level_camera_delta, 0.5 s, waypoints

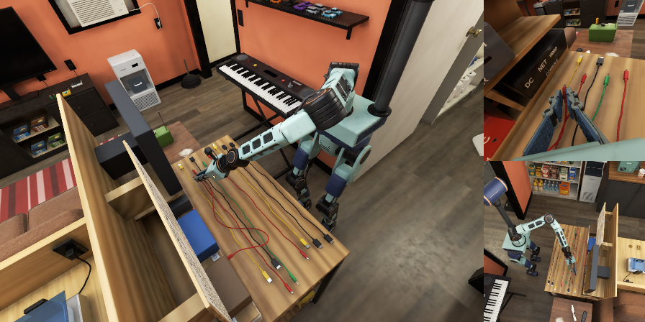R -285 817 651, -72 65 25, 33 0 95, 10. Base. Camera 889, -8 74 66, 99 11 0

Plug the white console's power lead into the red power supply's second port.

R568487479500459500490 B500500500
